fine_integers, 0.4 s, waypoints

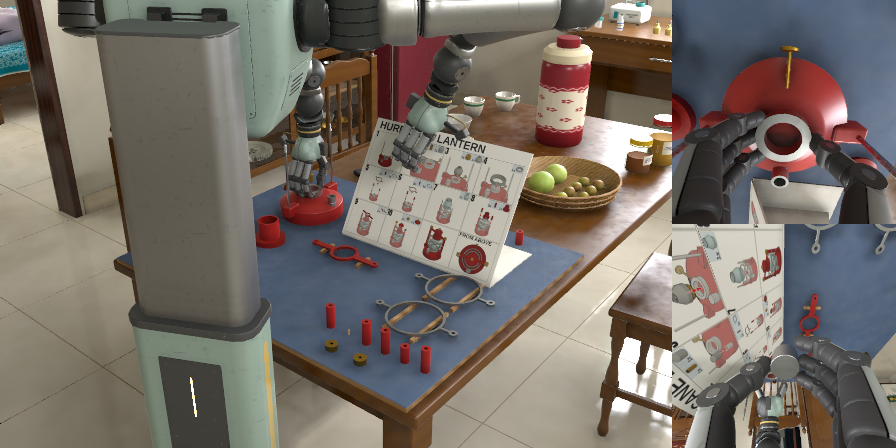R 429 -270 265, 13 35 -93, -94 35 0, 27, tips 0 -22 145, 23 20 147, 0 23 147, -23 20 147. L 616 26 86, 0 0 -100, 93 -38 0, 54, tips 0 35 144, 23 -28 146, 0 -36 147, -23 -26 146. Base. Camera -1090 -531 863, 86 25 -44, 26 -96 -3
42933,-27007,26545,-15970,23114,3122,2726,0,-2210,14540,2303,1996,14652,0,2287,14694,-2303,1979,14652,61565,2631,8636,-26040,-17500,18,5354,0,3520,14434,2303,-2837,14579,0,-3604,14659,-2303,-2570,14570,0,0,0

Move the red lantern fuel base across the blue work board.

42898,-26996,26576,-15970,23113,3119,1199,0,-2050,14507,2303,2033,14662,0,1959,14628,-2303,2015,14662,61678,2659,10249,-26067,-17535,-21,3825,0,1620,14034,2303,-1937,14479,0,-1672,14333,-2303,-2068,14478,14,-3,1
